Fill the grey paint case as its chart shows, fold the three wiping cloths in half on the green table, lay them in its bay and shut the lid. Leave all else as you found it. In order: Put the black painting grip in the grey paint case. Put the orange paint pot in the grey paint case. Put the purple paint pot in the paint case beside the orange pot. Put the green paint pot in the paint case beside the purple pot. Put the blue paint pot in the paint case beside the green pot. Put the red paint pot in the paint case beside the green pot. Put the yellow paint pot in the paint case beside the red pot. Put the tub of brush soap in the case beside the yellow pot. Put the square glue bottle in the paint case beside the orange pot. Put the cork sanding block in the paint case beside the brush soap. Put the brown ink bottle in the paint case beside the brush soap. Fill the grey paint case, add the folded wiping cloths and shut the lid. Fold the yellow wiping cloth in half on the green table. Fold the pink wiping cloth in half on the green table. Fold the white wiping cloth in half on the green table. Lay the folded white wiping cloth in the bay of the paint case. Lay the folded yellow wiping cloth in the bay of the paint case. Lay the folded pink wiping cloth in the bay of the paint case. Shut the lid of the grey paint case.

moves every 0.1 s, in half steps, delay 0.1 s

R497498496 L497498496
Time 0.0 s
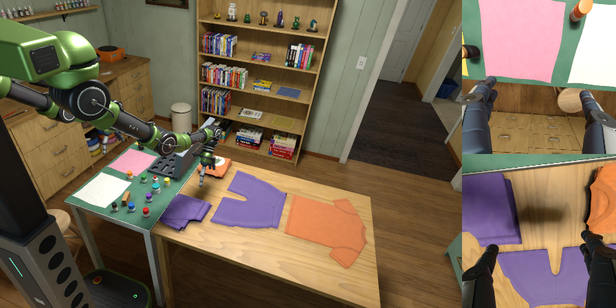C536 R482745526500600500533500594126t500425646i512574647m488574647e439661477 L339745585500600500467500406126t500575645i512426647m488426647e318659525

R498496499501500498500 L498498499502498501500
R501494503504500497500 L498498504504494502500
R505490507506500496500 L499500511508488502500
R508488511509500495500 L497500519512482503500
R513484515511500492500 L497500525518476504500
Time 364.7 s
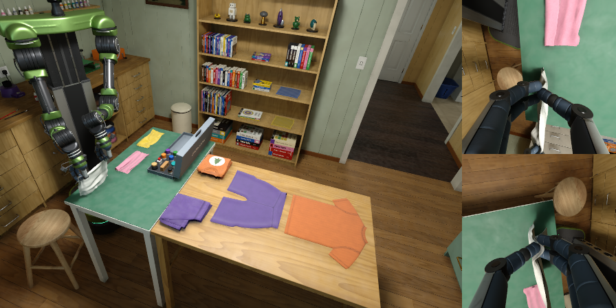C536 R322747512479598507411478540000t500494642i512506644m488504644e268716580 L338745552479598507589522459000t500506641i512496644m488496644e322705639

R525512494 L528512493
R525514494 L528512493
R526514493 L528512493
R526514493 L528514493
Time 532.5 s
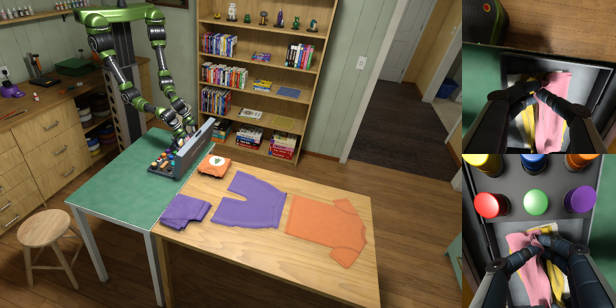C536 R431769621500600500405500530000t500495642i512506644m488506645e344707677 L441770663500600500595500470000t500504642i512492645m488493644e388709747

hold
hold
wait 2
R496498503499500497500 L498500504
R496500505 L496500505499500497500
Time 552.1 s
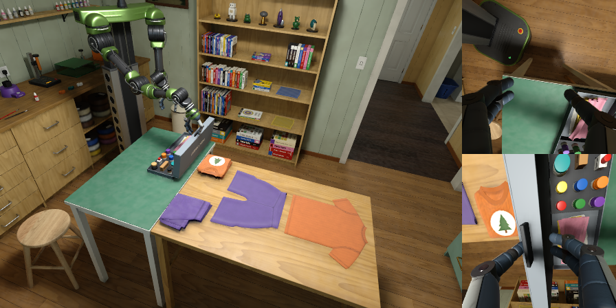C536 R458728608508600497406509534036t500472646i512525647m488525647e365681664 L400740705500600500597500474080t500549645i512452647m488452647e369724785

R478494509t500503499
R478494509t500503499
R478494509501500498500t500504500
R478496509
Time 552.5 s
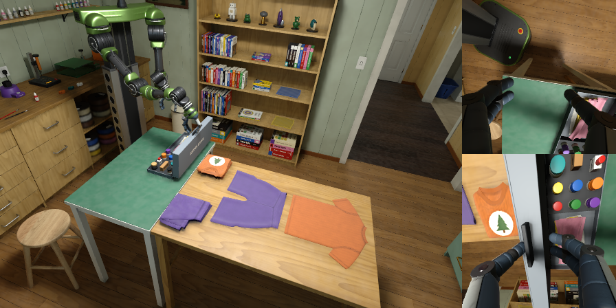C536 R455727609509600496407510534035t500473645i512525647m488525647e362685665 L400740705500600500597500474080t500549645i512452647m488452647e369724785

R480496508
R483498507500500500500
Rt500503499
hold
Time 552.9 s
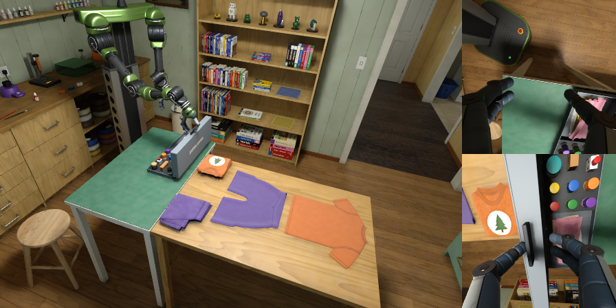C536 R452726610510599496407511534034t500474646i512525647m488525647e360689666 L400740705500600500597500474080t500549645i512452647m488452647e369724785

hold
hold
R499498502499500497500t500501500i500495500m500496500
R498496504t500500501m500495500
R496494503498500495500t500499500i500495500m500495500
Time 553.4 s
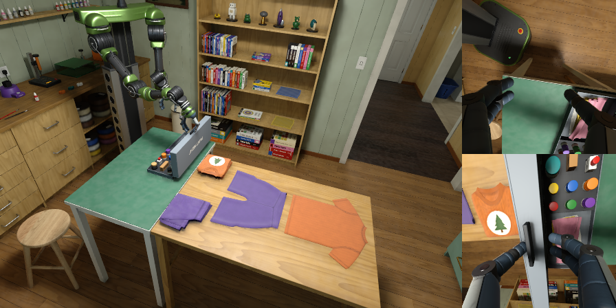C536 R452726610510599496407511534032t500474645i512522647m488523647e359689667 L400740705500600500597500474080t500549645i512452647m488452647e369724785

R494494504i500495500m500495500
R493496505498500495500i500495500m500495500
R491498505i500495500m500495500
R490498506498500495500i500495500m500495500
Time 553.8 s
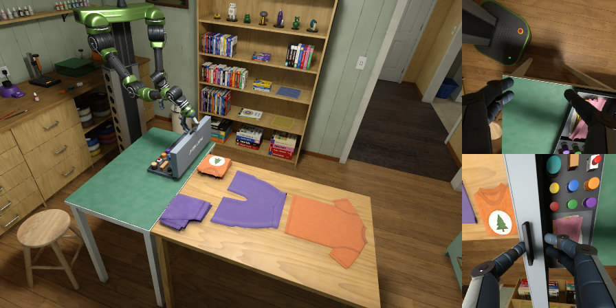C536 R451726611513599495407513534028t500472646i512517647m488517647e358691667 L400740704500600500597500474080t500549645i512452647m488452647e369724785

R488498505498500495500t500501500i500495500m500495500
R488498505498500495500i500494500m500495500
R488498505498500495500t500501500i500494500m500495500
R486498506496500494500i500494500m500495500
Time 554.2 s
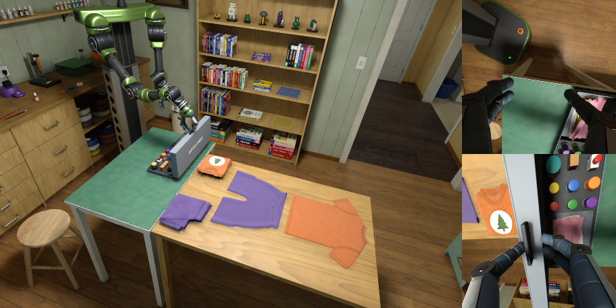C536 R450726611515599494407516534022t500472646i512510647m488512647e356694668 L400740705500600500597500474080t500549645i512452647m488452647e369724785

R483498507497500492500i500495500m500495500
R480500510496500489500m500495500
R475500510495500488500t500504499i500498499m500498499
R470502512494500486500t500508498i500496497m500497498
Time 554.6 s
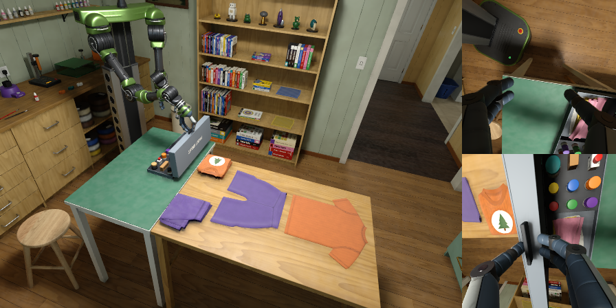C536 R448726612520598493408521534018t500471646i512506647m488506647e353697670 L400740705500600500597500474080t500549645i512452647m488452647e369724785

R466504515493500483500t500511497i500494497m500496497
R461504516493500479500
R458506517493500479500i500493497m500495498
R455508518492500476500
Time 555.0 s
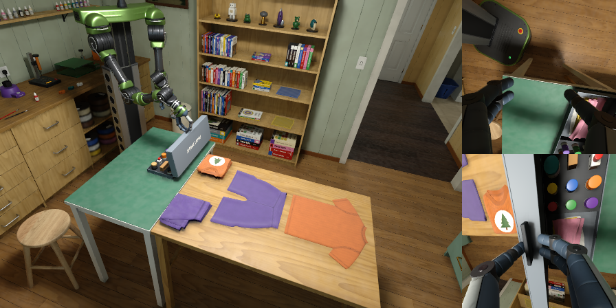C536 R444727613527596490410529533017t500472645i512507647m488507646e346704674 L400740705500600500597500474080t500549645i512452647m488452647e369724785

R456510516491500478500
R458512517492500476500
R458512517492500476500
R458514517492500476500
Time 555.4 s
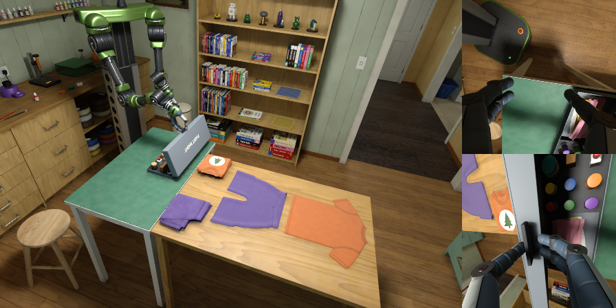C536 R438728616538591486414540531017t500473645i512507647m488507646e336712679 L400740705500600500597500474080t500549645i512452647m488452647e369724785

R458516517491500478500
R461518516491500478500
R461520516491500478500
R461520516492500476500
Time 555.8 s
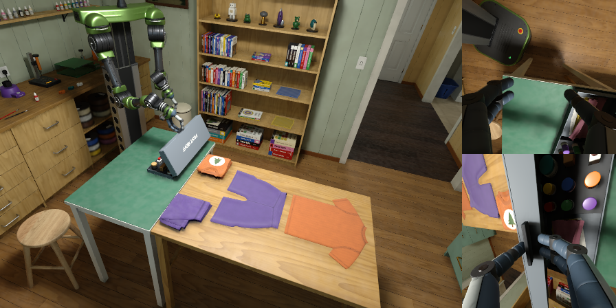C536 R431731618550585481420553529017t500473645i512507647m488507646e327718685 L400740704500600500597500474080t500549645i512452647m488452647e369724785

R461522516492500476500i500491496m500494497
R463524516492500476500
R463524516491500478500
R464526514493500479500
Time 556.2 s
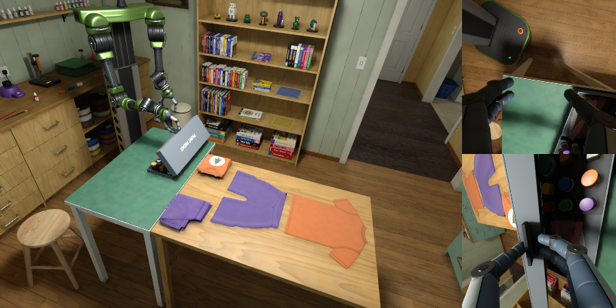C536 R426734620560577478428564526017t500473645i512507647m488507646e317722692 L400740704500600500597500474080t500549645i512452647m488452647e369724785

R466526515492500480500
R469526514494500481500
R469528514493500483500
R471526513494500484500
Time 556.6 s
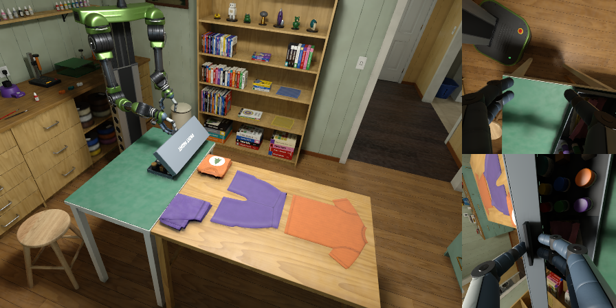C536 R421738622567569475435572524014t500474645i512508647m488502644e310724698 L400740704500600500597500474080t500549645i512452647m488452647e369724785

R474526512494500486500
R480524510495500487500t500506499i500489495
R480520508495500487500
R483518507496500489500
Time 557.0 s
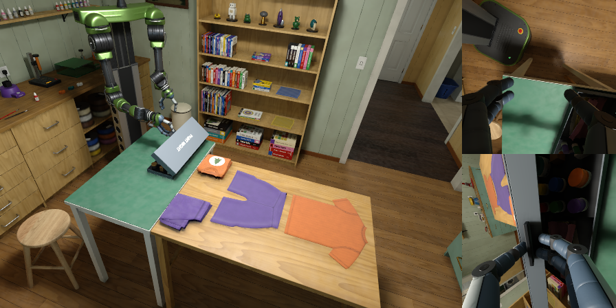C536 R417742623572563473440577522013t500475645i512508648m488501644e305724702 L400740704500600500597500474080t500549645i512452647m488452647e369724785

R486514506495500491500i500488494
R491510505496500494500
R494508504
hold
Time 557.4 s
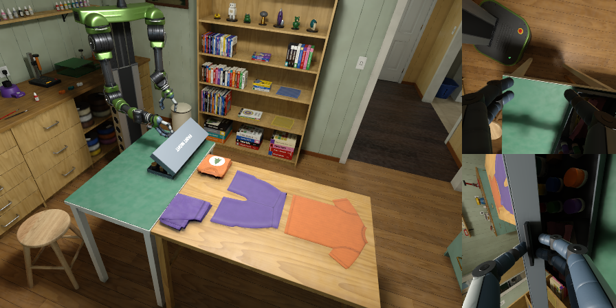C536 R415745624575559472444580520012t500475645i512508648m488501644e303725704 L400740705500600500597500474080t500549645i512452647m488452647e369724785

R496502503
Rt500507498i500493497
Ri500498500m500499500
hold
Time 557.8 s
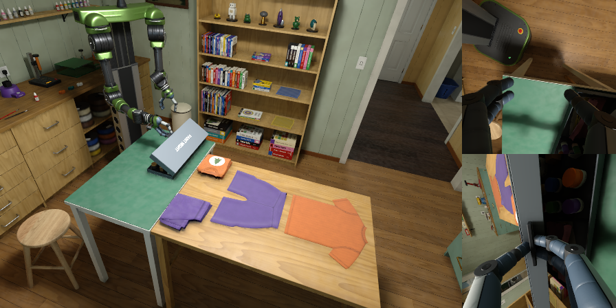C536 R415745624576559472445581520005t500479644i512500644m488501644e302725705 L400740705500600500597500474080t500549645i512452647m488452647e369724785

Ri500497499m500498500
Ri500496499
R499502502
R496504503499500497500t500504499
R491512505498500495500i500496498m500498499
R488518507
R485522508498500495500
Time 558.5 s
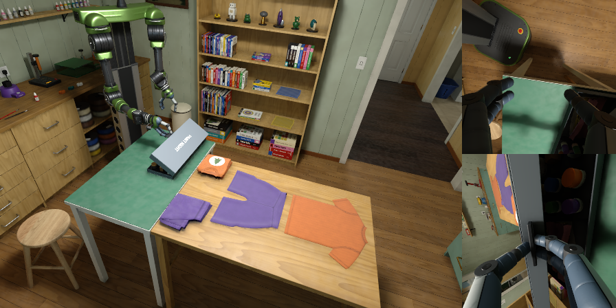C536 R415746624576558472445581520004t500480644i512500645m488501644e302725705 L400740705500600500597500474080t500549645i512452647m488452647e369724784

R485524508496500494500
R483526507497500492500
R485528508497500492500i500495498
R486528506497500492500
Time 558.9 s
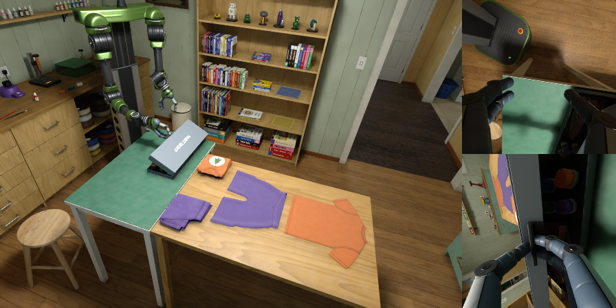C536 R413749625578556471448583519004t500480644i512500645m488501644e300725707 L400740704500600500597500474080t500549645i512452647m488452647e369724784

R486530506496500494500
R486530506496500494500
R486530506498500495500
R488530505498500495500
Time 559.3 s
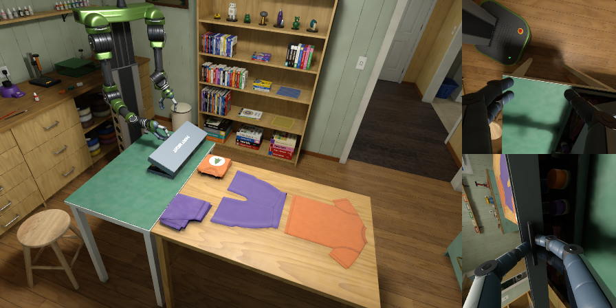C536 R410753626580551470452586517004t500480644i512501645m488501644e299725708 L400740705500600500597500474080t500549645i512452647m488452647e369724784

R488532505498500495500
R491530505498500495500
R491530505t500503500i500493497m500496499
R492528503497500496500
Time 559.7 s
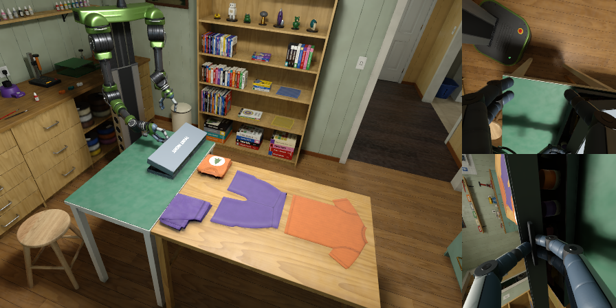C536 R408758626582548470455588517004t500481643i512501646m488502645e298725709 L400740705500600500597500474080t500549645i512452647m488452647e369724784

R494528504
R494528504499500497500t500503500i500492496m500495498
R496526503
R496524503
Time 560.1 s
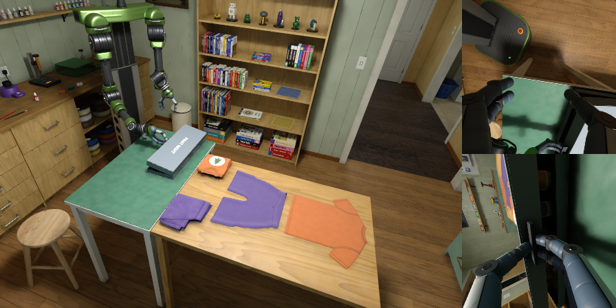C536 R406762627583546469457589516004t500481644i512501646m488502645e298725708 L400740705500600500597500474080t500549645i512452647m488452647e369724784

R499520502498500499500i500491495m500494497
R499518502
R500516500498500499500
R500514500
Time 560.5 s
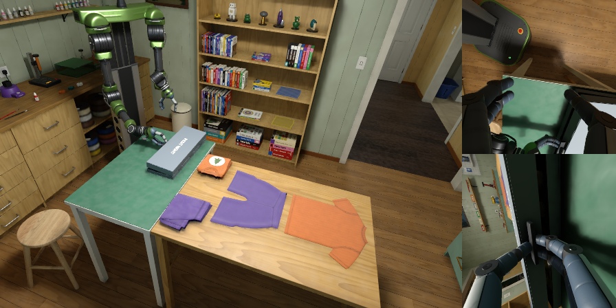C536 R406766627584545469458589515004t500481644i512501646m488502646e299725708 L400740705500600500597500474080t500549645i512452647m488452647e369724784

R502514501
R502512501500500500500
R502512501
R502512501
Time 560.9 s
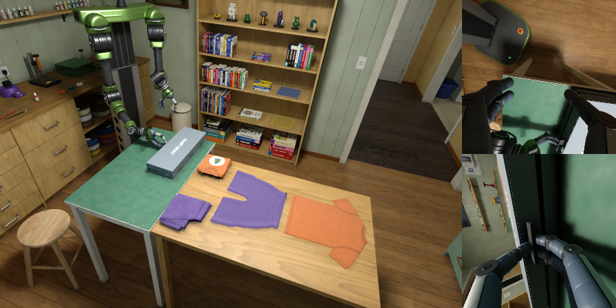C536 R405768627584544469459590515004t500481644i512501646m488502646e299725707 L400740705500600500597500474080t500549645i512452647m488452647e369724784

R502512501
R502512501
R504512500
hold
